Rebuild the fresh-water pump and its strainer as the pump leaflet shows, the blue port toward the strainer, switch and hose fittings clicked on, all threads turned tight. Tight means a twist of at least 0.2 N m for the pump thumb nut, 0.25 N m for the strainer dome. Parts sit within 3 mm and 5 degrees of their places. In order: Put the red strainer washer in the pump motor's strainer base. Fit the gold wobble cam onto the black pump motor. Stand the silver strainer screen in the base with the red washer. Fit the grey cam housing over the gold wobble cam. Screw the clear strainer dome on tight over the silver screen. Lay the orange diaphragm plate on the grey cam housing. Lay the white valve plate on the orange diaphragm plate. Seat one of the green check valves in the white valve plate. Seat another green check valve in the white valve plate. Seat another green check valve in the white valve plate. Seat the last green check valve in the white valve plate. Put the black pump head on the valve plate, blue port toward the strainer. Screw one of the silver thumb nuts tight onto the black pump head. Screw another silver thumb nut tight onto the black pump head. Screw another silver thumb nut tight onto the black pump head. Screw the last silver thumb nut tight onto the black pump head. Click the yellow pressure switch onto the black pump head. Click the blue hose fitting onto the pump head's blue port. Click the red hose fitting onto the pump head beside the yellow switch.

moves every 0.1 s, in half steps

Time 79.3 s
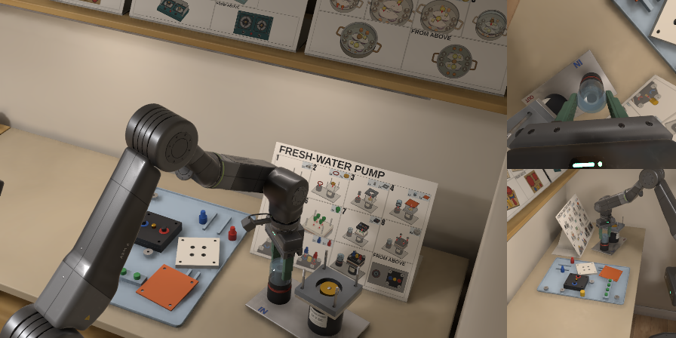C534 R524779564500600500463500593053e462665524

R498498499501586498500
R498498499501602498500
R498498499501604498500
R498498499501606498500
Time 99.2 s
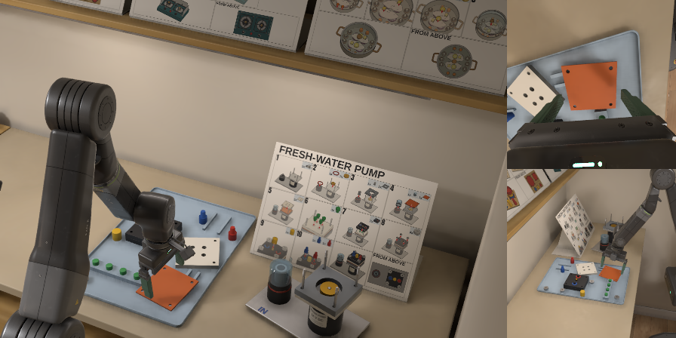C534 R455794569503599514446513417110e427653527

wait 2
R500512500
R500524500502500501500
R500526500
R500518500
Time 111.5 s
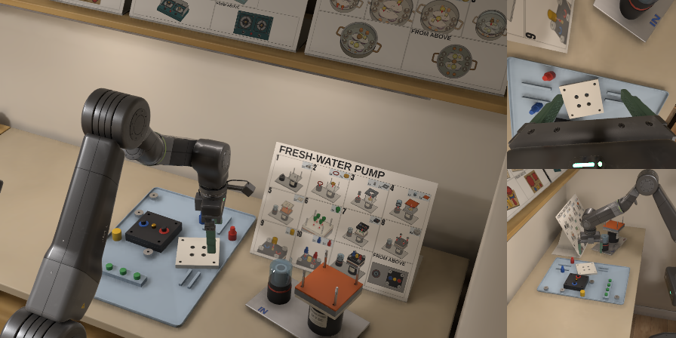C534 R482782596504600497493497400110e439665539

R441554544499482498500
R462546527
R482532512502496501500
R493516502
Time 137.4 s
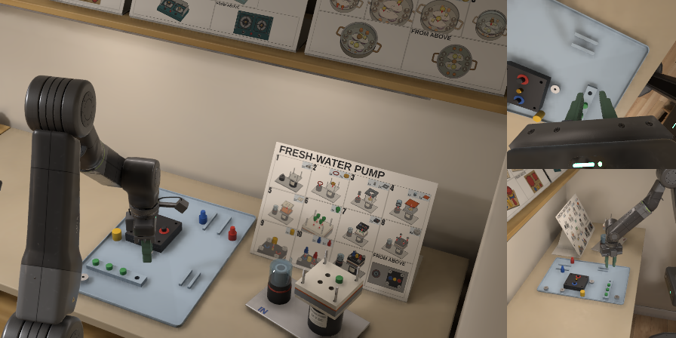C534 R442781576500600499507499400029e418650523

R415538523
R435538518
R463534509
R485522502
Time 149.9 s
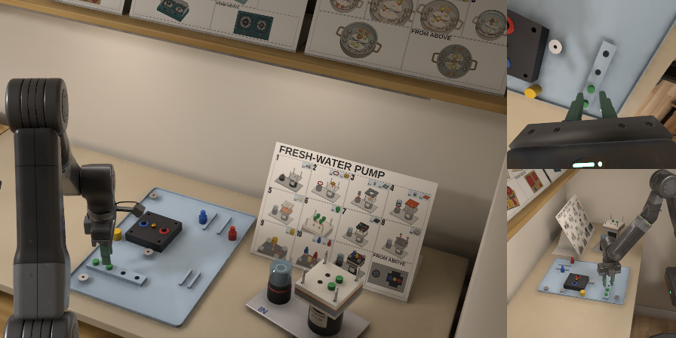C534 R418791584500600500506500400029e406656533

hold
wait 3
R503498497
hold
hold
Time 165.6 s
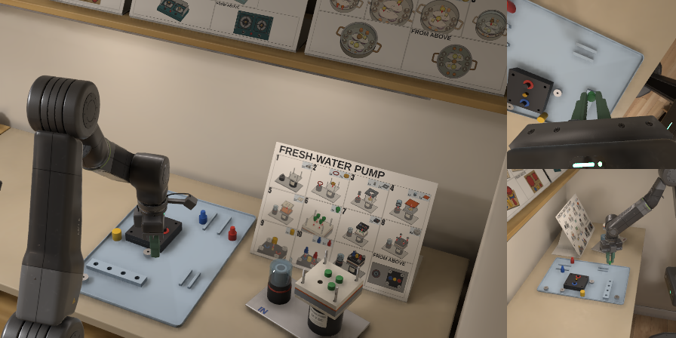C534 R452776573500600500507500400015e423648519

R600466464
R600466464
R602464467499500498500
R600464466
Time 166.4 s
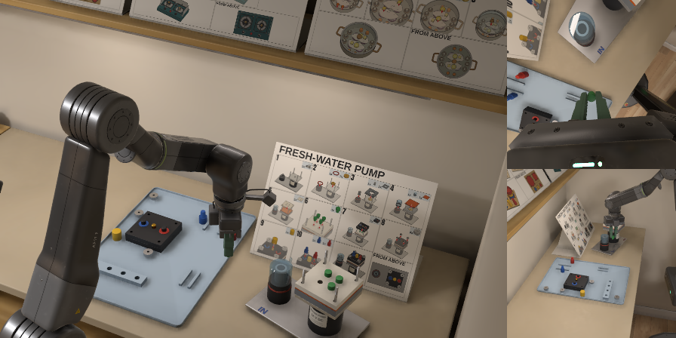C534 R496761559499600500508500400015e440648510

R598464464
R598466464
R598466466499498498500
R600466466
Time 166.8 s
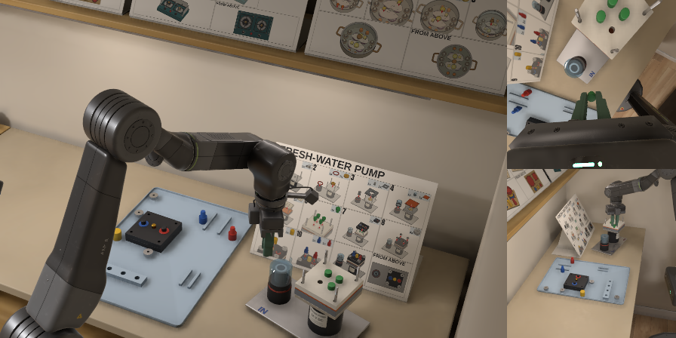C534 R518754552499600500509500400015e449650508

R600472466
R598480464
R594500467
R582522472
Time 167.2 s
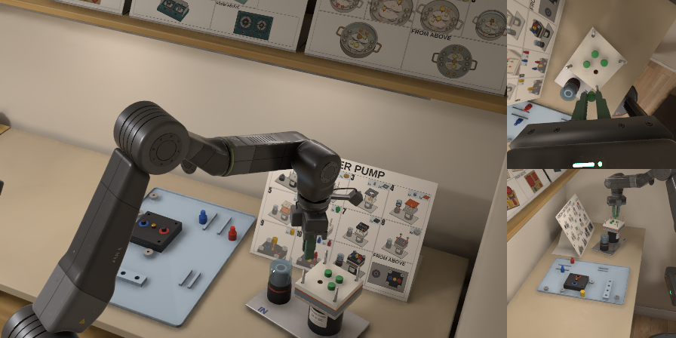C534 R539750544500600500510500400015e462656508

R548542484
R514550493
R497540497
R494526498
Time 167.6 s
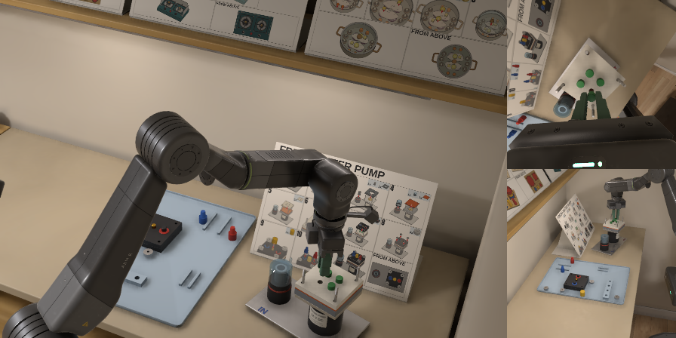C534 R546760542500600500510500400015e468661510

R496512499
hold
hold
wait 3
R496498499
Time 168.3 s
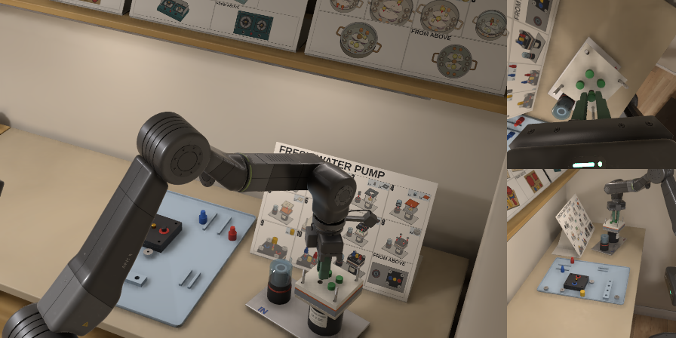C534 R546761542500600500510500400015e469662510

R494498498
hold
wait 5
R499500498
R496504499
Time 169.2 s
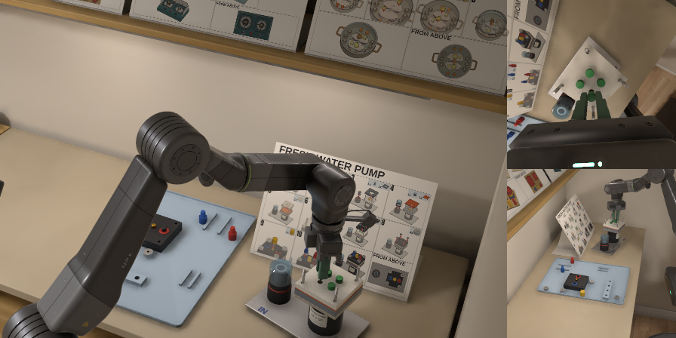C534 R545762542500600500510500400015e468662510

R496508499
R496510499
R497510497
R497510497
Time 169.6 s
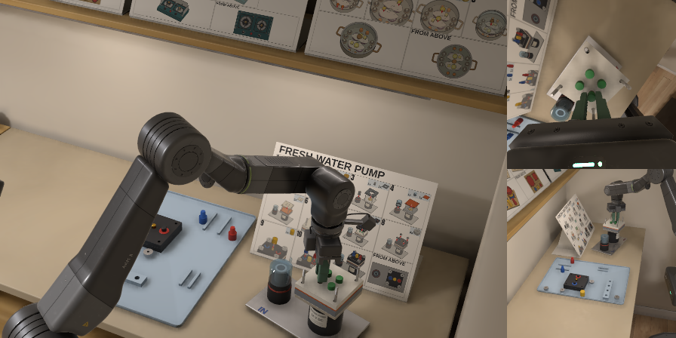C534 R545764543500600500510500400015e469662511

R496508499
R498508499
R498506499
hold
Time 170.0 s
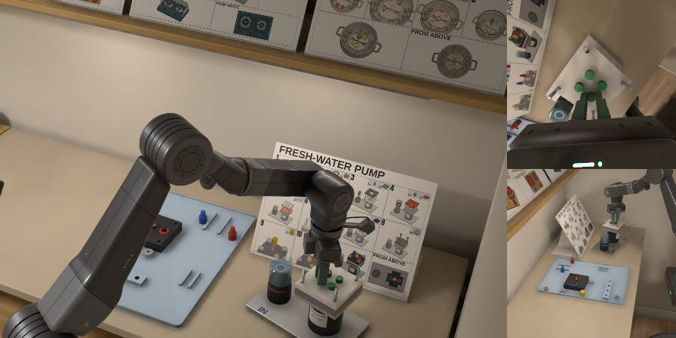C534 R545766543500600500510500400015e470663511

hold
hold
R497498497500498500511
hold
R498498499
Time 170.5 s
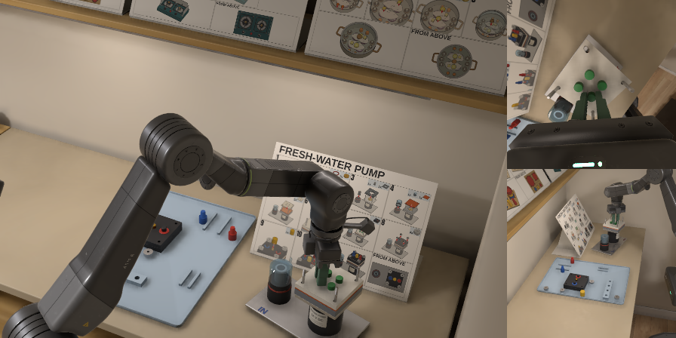C534 R545766542500600500510500401015e470663511

R498498499
hold
hold
R499490498
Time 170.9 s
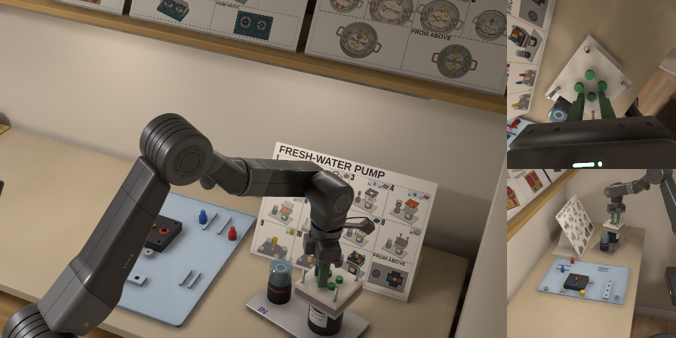C534 R545766542500600499510500401026e470663511

R498478499
R498462499
R496446499
R481444509500496500540
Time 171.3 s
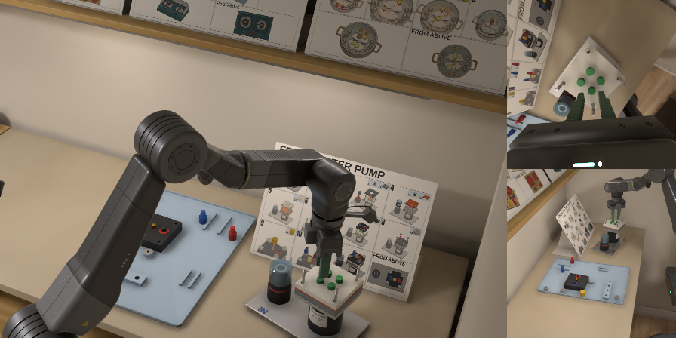C534 R545757543500600500511500401026e468661510

R455452531500490500540
R429468550500482500540
R418488559500478500540
R415504563500476500540
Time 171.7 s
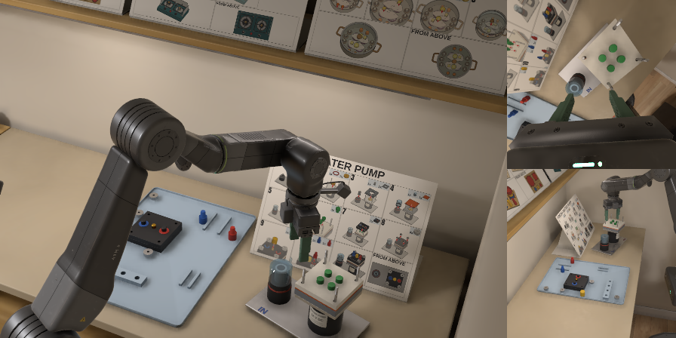C534 R530753554500600499524499403077e458656511

R415510563502476501524
R413516562502476501500
R414520560500476500500
R416524561500478500500
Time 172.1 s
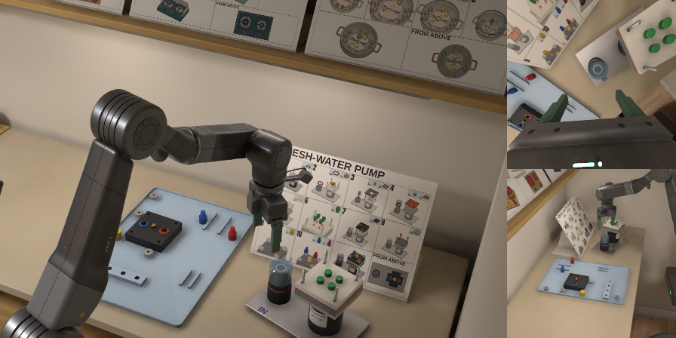C534 R512757568500600500541499409090e449654516

R418526561500478500500
R418528559501476502500
R418528559502476501500
R416526559500478500500
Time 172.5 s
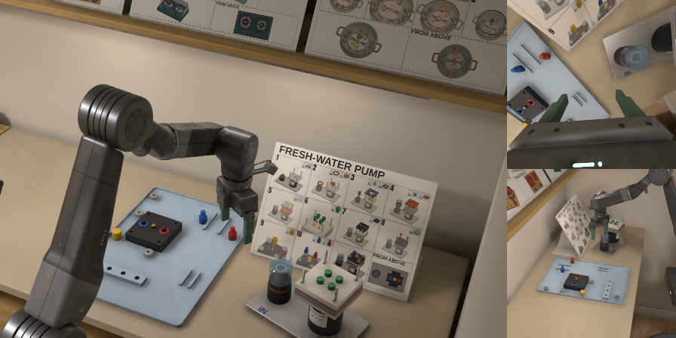C534 R495763581500600500556500417090e443654522

R416526561500478500500
R418528561502476501500
R418528559502476501500
R418526559500476500500
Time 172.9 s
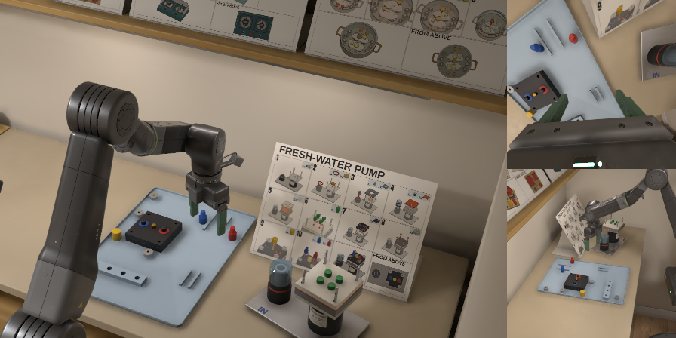C534 R477769594500600500570499428090e436657530

R418526561500476500500
R418528561501478502500
R418528559501478502500
R420526560502476501500
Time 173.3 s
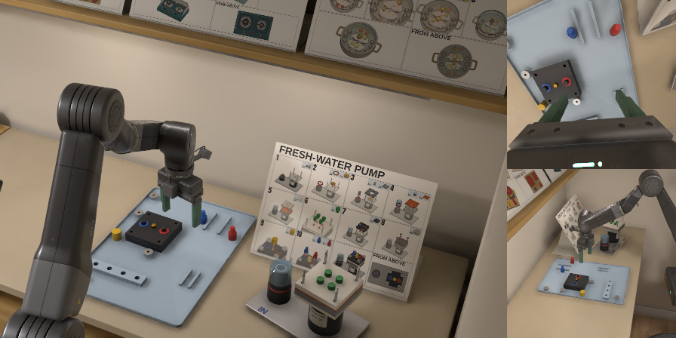C534 R460775608500600500581500441090e428662539

R418528559500476500500
R423530556500478500500
R431534550502478501500
R449534536502484501500
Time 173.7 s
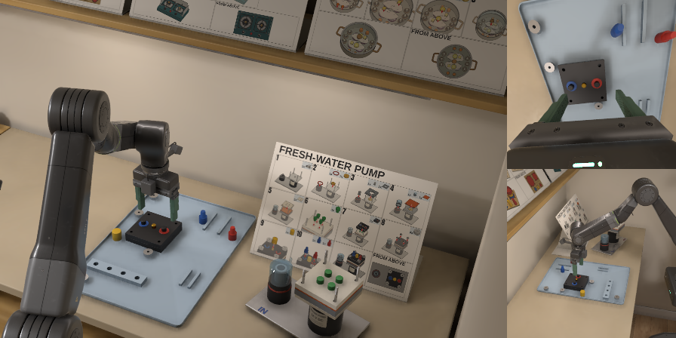C534 R444783620500600500590500456090e420668548

R472530520
R488520507
R498508501
hold
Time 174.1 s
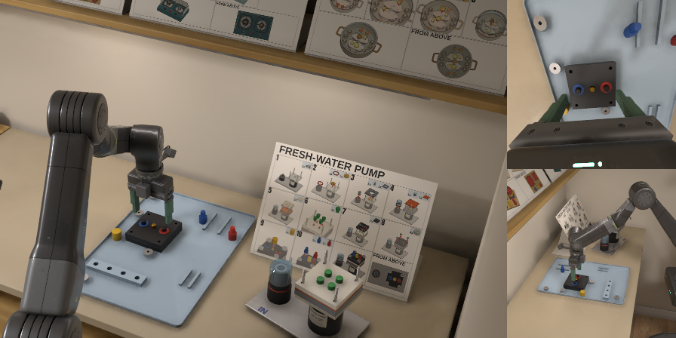C534 R442786622500600500590500457090e419672551

hold
hold
hold
hold
R502498499
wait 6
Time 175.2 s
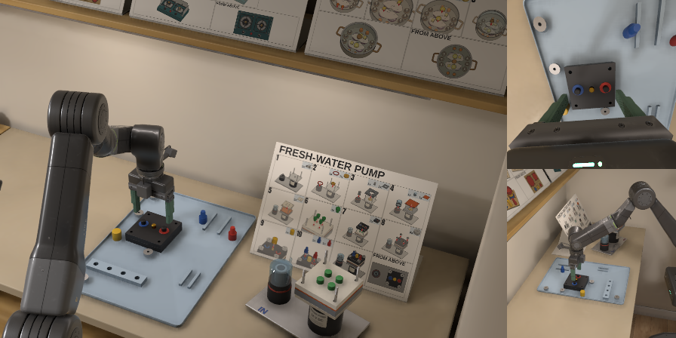C534 R442786622500600500590500457090e419672551

R501518496
R501536496
R501540498
R499530498
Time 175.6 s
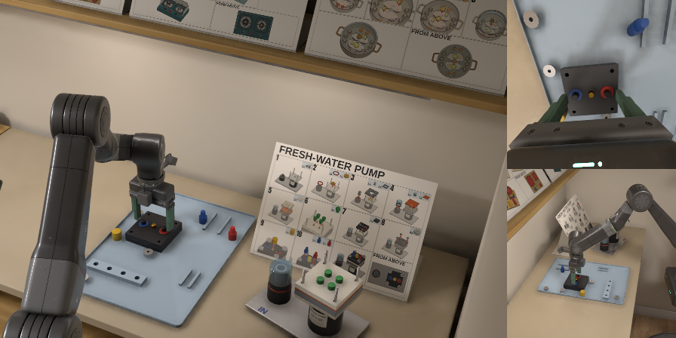C534 R442793622500600500590500457090e419675554

R499516498
R499506498500498500460
R501500498500500500460
R501498498500500500460
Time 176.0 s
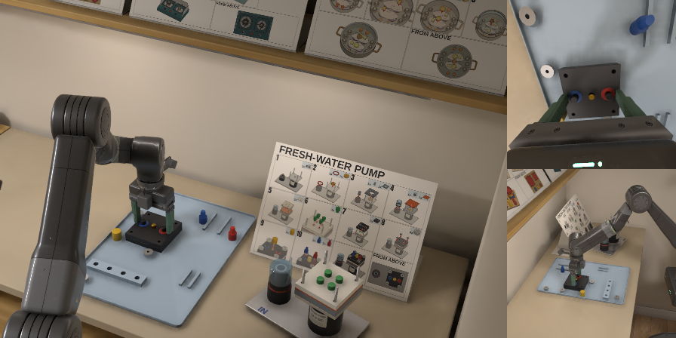C534 R442795621500600500590500457090e419676555

hold
R501498498500500500460
R501498498500500500490
R501498498500500500490
R501498498500500500490
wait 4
R499482498
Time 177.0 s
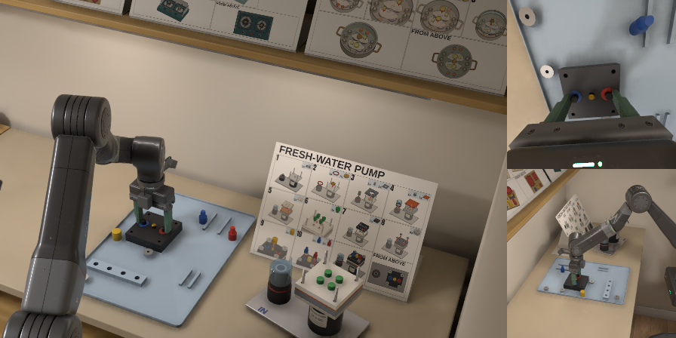C534 R442795621500600500590500457077e419676555

R503462495
R519438484500502500500
R539426469
R562432454500504500500
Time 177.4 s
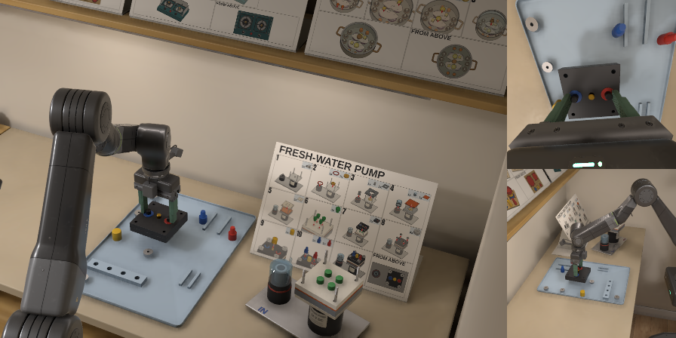C534 R448782617500600500590500456077e421669548

R577446444500506500500
R585454437500506500500
R585454436500506500500
R585456436500506500500
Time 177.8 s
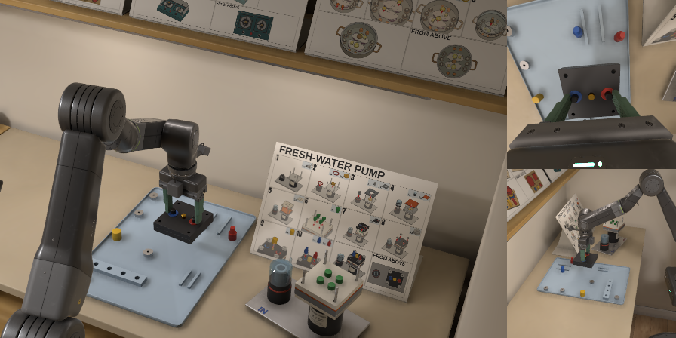C534 R466772604500600500588500452077e429661538

R585456437500506500500
R583456437
R583456437499504498500
R585456437499506498500
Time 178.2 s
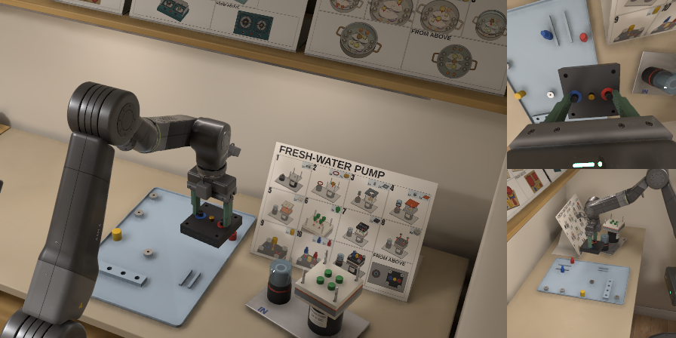C534 R484763591500600500586500449077e436656528

R585456437500506500500
R585456437500506500500
R583456437500506500500
R583456437500506500500
